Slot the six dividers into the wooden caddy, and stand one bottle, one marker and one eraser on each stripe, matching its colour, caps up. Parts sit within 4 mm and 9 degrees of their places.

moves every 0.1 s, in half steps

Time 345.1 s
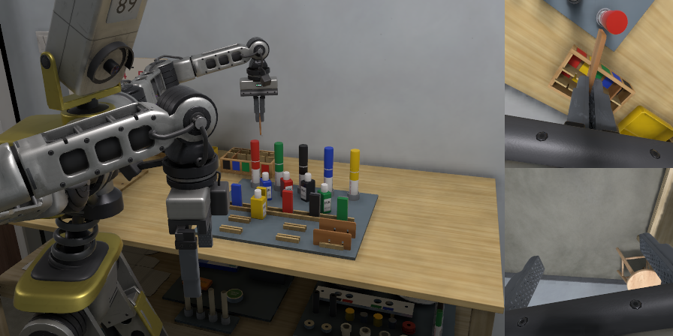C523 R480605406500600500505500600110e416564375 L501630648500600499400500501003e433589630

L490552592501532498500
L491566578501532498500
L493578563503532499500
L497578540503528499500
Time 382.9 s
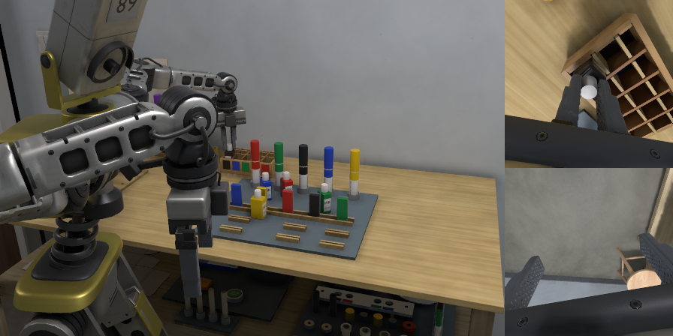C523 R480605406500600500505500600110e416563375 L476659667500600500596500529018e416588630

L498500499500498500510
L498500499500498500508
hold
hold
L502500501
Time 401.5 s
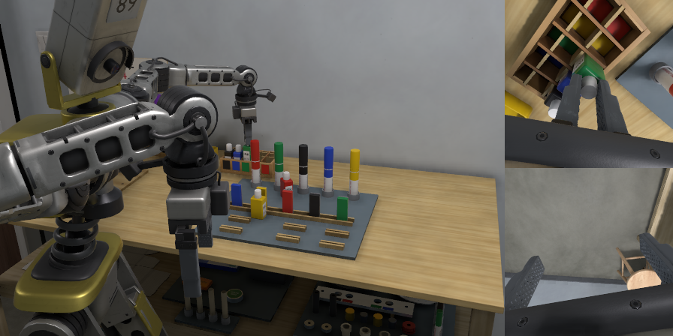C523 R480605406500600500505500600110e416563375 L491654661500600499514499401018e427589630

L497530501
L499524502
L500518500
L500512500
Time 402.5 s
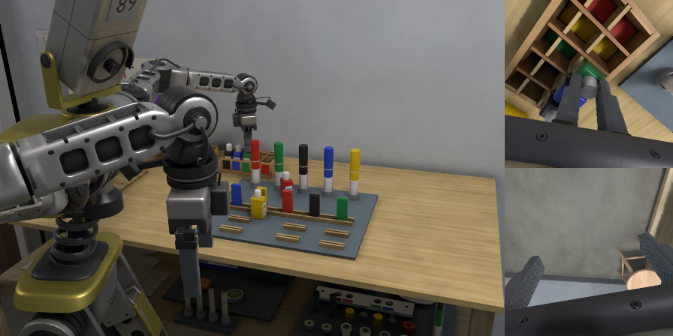C523 R480605406500600500505500600110e416563375 L491660661500600500514500401019e428589630

hold
hold
hold
hold
L500486500
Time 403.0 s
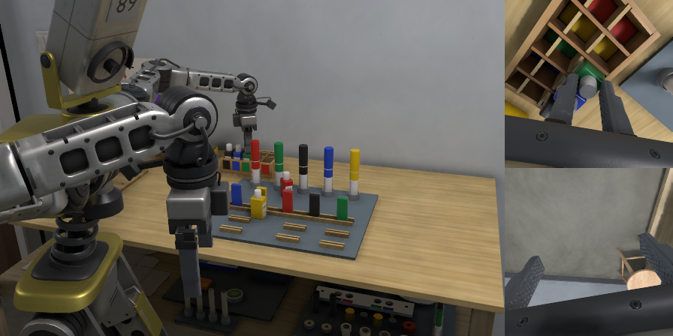C523 R480605406500600500505500600110e416563375 L491659661500600500514500401026e428590630

L500470500
L500448496500494500500
L501432487500488500505
L504422465500482500500
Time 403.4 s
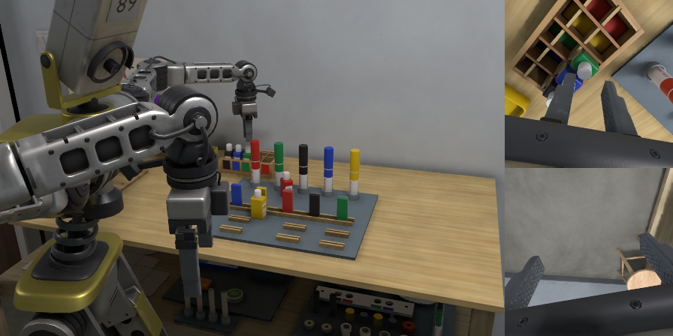C523 R480605406500600500505500600110e416563375 L491649660500600500518500402031e426588630

L505422440500478500505
L507438418500476500500
L509460403500476500500
L508482396497476501500
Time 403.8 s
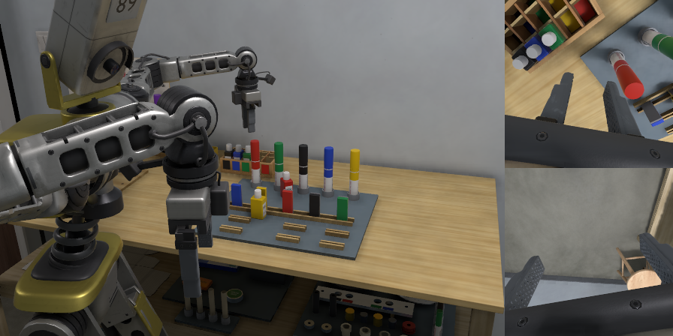C523 R480605406500600500505500600110e416563375 L493635641501600501537501407036e422587630

L510494392497476501500
L511504391499478502500
L510512389500478500500
L509516391498476499500
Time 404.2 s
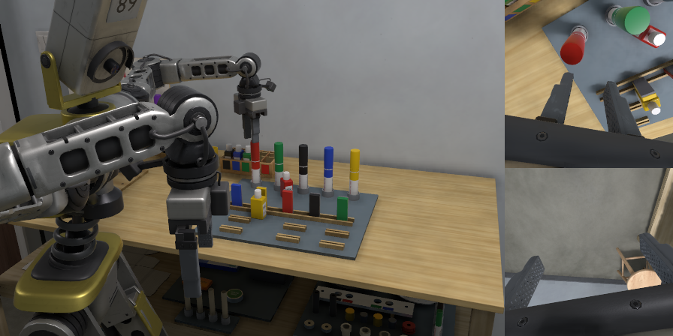C523 R480605406500600500505500600110e416563375 L495637617500600501552501414036e423587630

L510516392498476499500
L510518392499476502500
L510520392499476502500
L510524397498476499500
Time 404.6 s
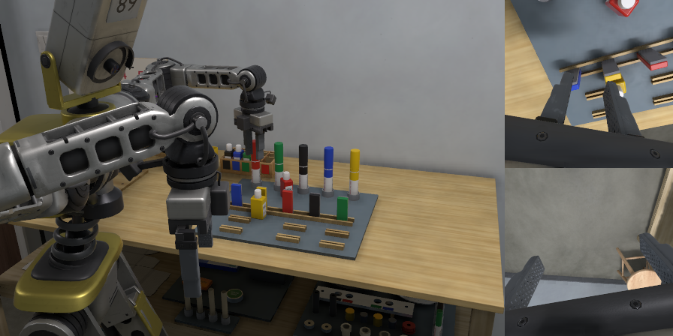C523 R480605406500600500505500600110e416563375 L497640594500600501566501425036e433589630

L510532401498476499500
L506540420499478502500e557512490
L505542440500484500500e543510490
L503534467500488500500e525508494
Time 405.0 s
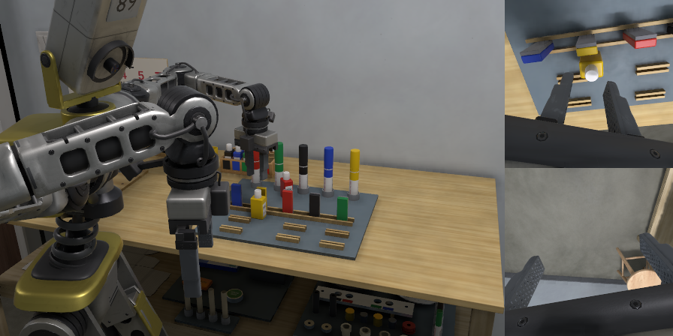C523 R480605406500600500505500600110e416563375 L499649579500600501576500435036e444592627

L501526487e511506497
L501514498498496499500
hold
L500500500500500500500
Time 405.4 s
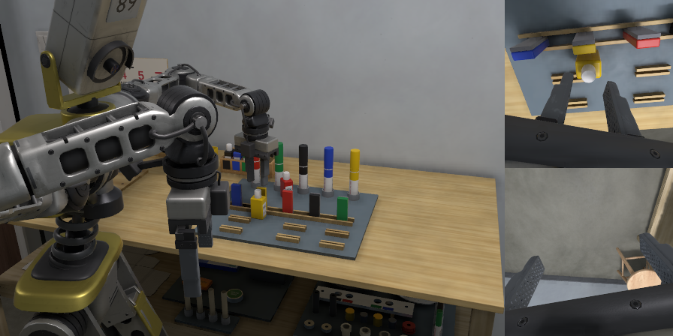C523 R480605406500600500505500600110e416563375 L499651578500600500577500437036e446593627

hold
L500500500
L499506502
L499514502
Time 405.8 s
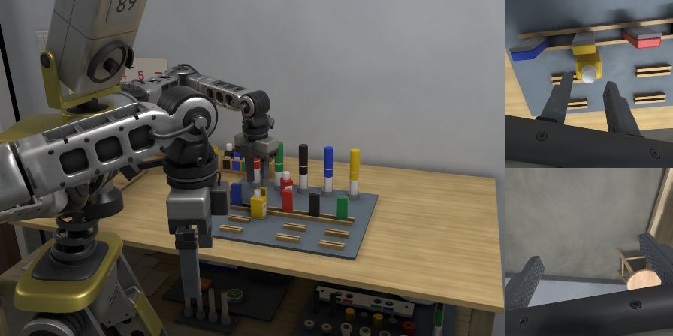C523 R480605406500600500505500600110e416563375 L499652578500600500577500437036e446593627

L500522500
L500526500
L500526500
L500524500
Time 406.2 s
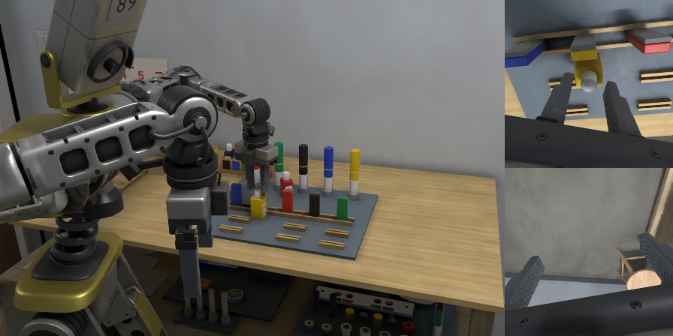C523 R480605406500600500505500600110e416563375 L499657578500600500577500437036e446594627

L500518500
L500514500
hold
L500504500
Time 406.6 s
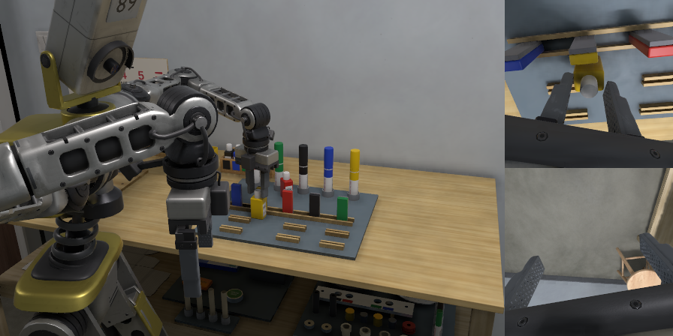C523 R480605406500600500505500600110e416563375 L499660578500600500577500437036e446595627

hold
L500500500500500500474
hold
hold
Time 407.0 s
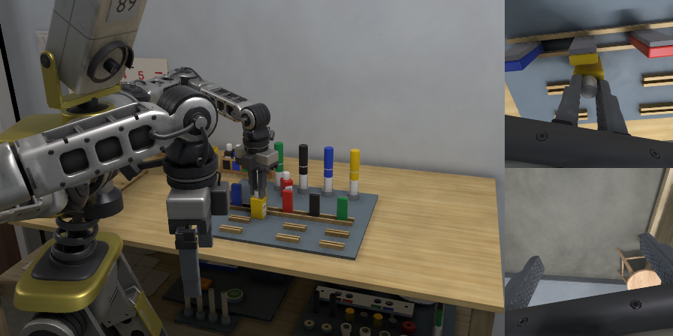C523 R480605406500600500505500600110e416563375 L499660578500600500577500437018e446595627

hold
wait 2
L500488500500498500500
L500470500500494500500
L499446502500484500500
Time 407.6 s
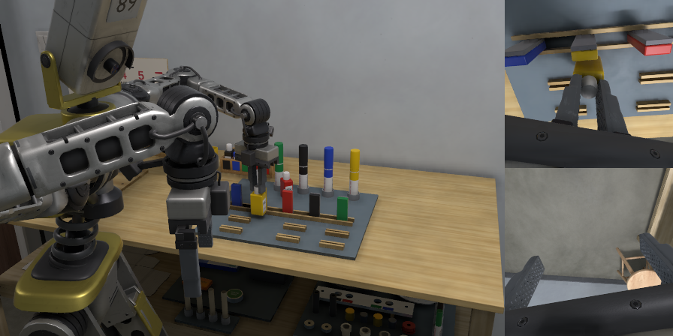C523 R480605406500600500505500600110e416563375 L499656578500600500579500439018e446595627

L500424504500474500500
L500408512500468500500
L500402519500466500500
L500404528499464502500
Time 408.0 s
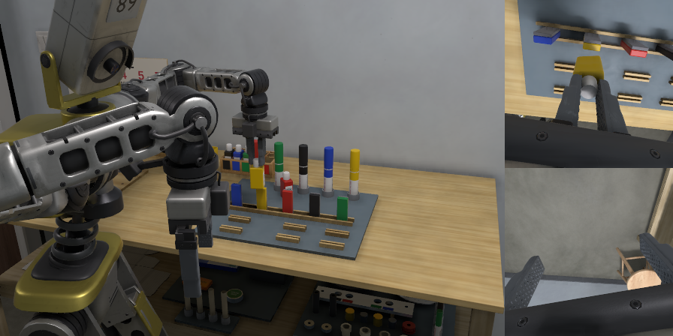C523 R480605406500600500505500600110e416563375 L499639580501600500590500457018e444591627

L501408538499464502500
L502416552500464500500
L501424566502464501500
L500438579502464501500
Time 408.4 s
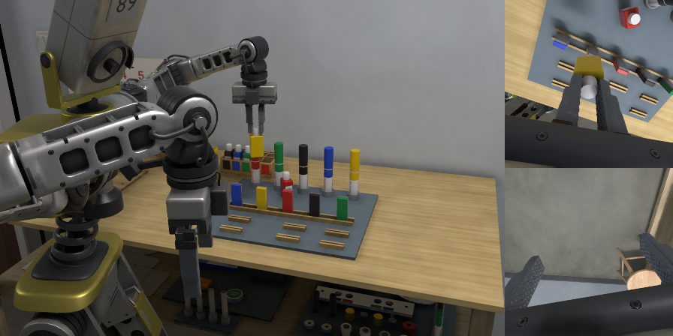C523 R480605406500600500505500600110e416563375 L499618593500600500599500486018e441588628

L501452589500464500500
L501468596500464500500
L501480600502464501500
L501492600503464499500
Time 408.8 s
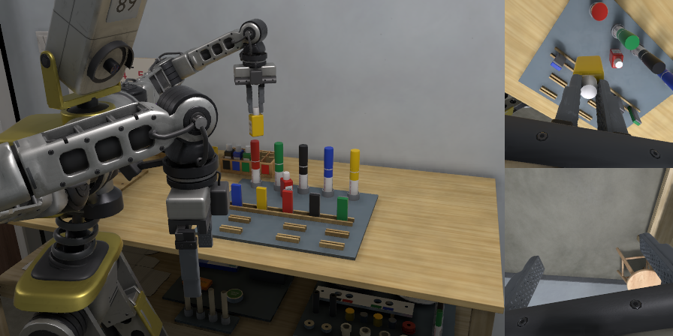C523 R480605406500600500505500600110e416563375 L499612614499600500599501513018e436588629

L500502602501464498500
L500512602501462498500
L501518600502462501500
L503530597502464501500
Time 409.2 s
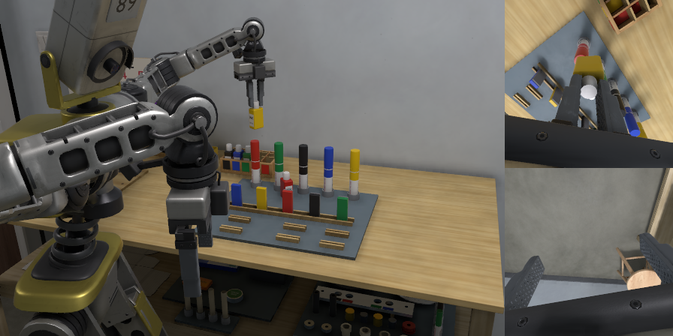C523 R480605406500600500505500600110e416563375 L499614633500600500593500537018e433588630

L503540593503464499500
L501554584503464499500
L500568574503464499500
L502582559503466499500
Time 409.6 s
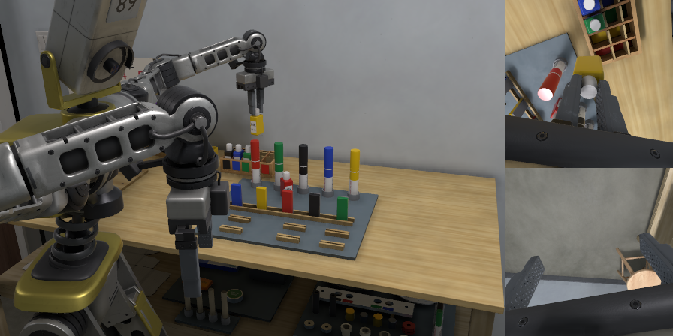C523 R480605406500600500505500600110e416563375 L499627653500600500577500563018e433588630

L502588543500466500500
L501580526500470500500
L500566512501476498500
L500546504501484498500
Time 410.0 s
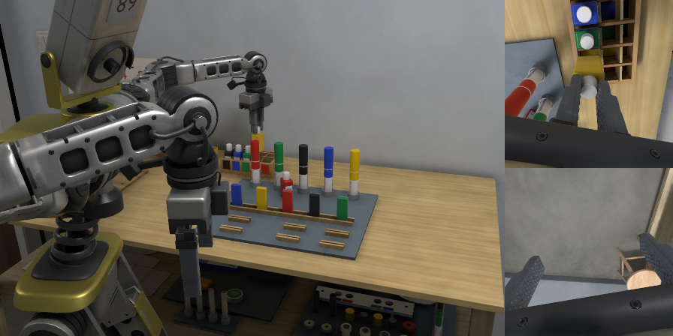C523 R480605406500600500505500600110e416563375 L499643658500600500563500578018e432589630

L500528500500490500500
L500512500
hold
hold
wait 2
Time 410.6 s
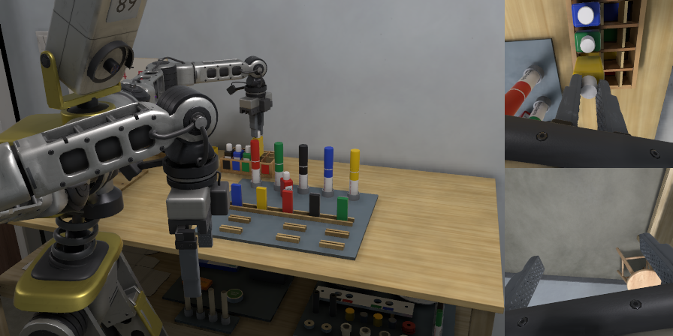C523 R480605406500600500505500600110e416563375 L499646658500600500561500579018e433590630

L501504498500498500500
L500508500
L500510500
L500510500
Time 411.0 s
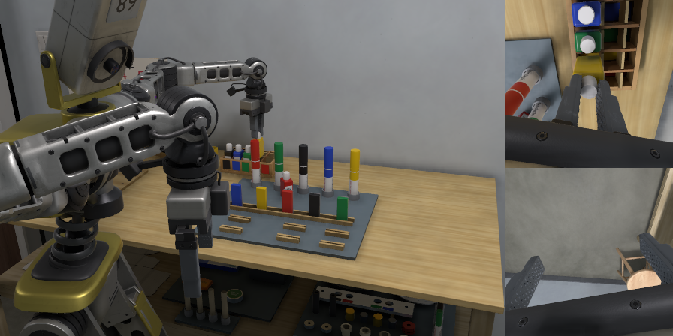C523 R480605406500600500505500600110e416563375 L499647658500600500560500580018e433590630

L500512500
L500514500
L500518500
L498522499
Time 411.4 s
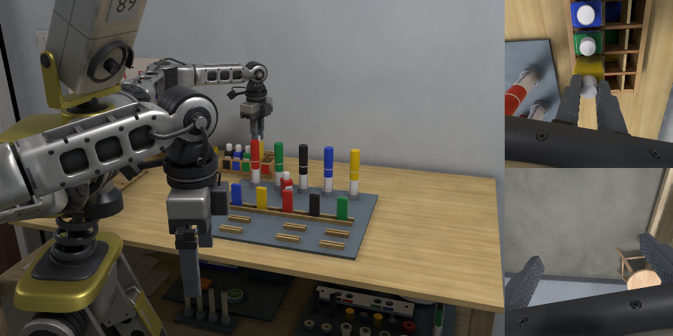C523 R480605406500600500505500600110e416563375 L499650658500600500560500580018e433590630

L500526500
L500530500
L500530500
L500524500
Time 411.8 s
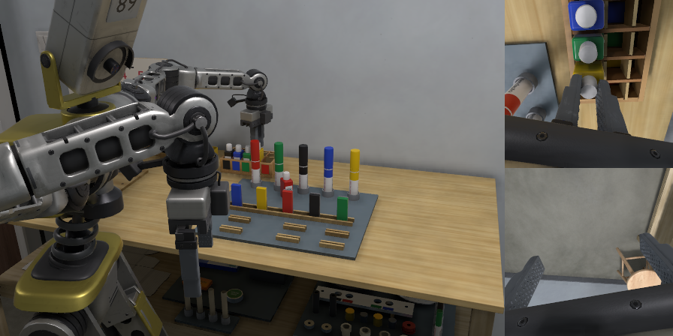C523 R480605406500600500505500600110e416563375 L499657658500600500560500580018e434591630

L500516500
L500512500
hold
hold
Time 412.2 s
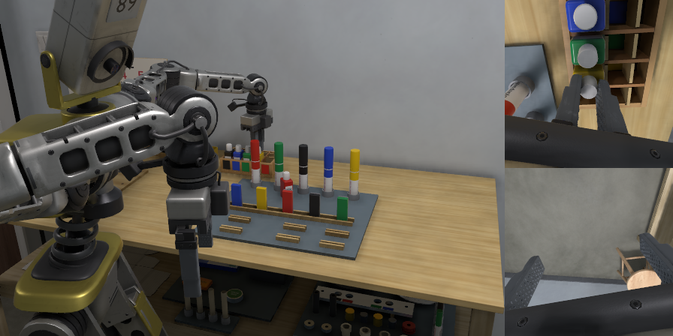C523 R480605406500600500505500600110e416563375 L499659658500600500560500580018e434591629

hold
L500500500500500500510
L500500500500500500508
hold
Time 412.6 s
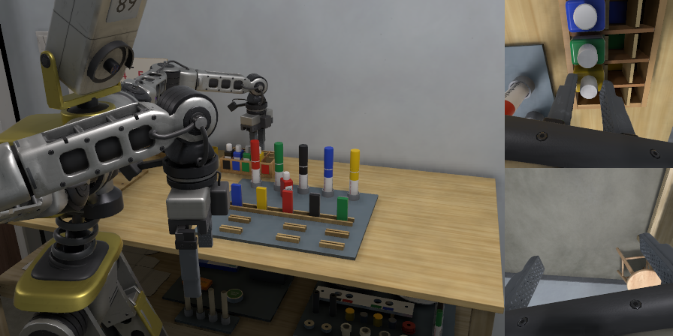C523 R480605406500600500505500600110e416563375 L499659658500600500560500580026e434591629

hold
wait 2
L500486500
L500470500500502500500
L499454497500512500500
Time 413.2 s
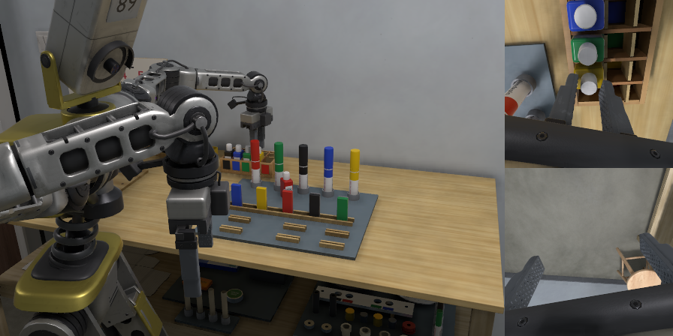C523 R480605406500600500505500600110e416563375 L499656658500600500561500580026e434591630

L502444492500522500503
L507440481500530500500
L514440469500536500504
L519444456500538500500
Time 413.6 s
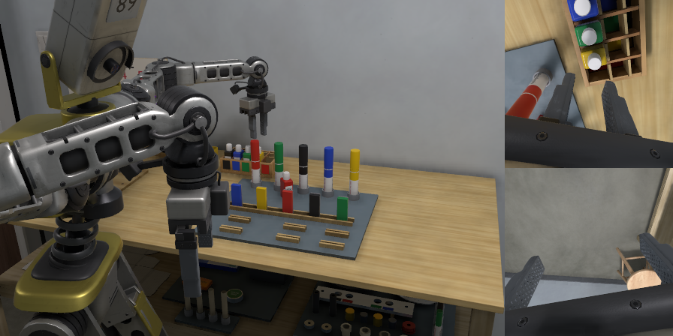C523 R480605406500600500505500600110e416563375 L500644654500600500576500565032e432589630

L523454446500538500504
L524464440500538500500
L524472435499540502500
L526478432499540502500
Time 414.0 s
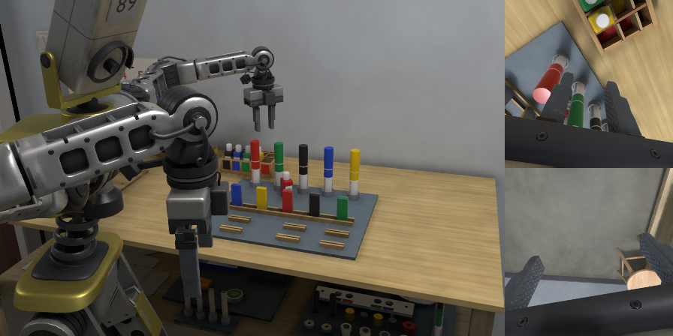C523 R480605406500600500505500600110e416563375 L505635642500600501591500541036e435590629

L529482431500538500500
L529486431500538500500
L527492430500538500500
L527500430498538499500
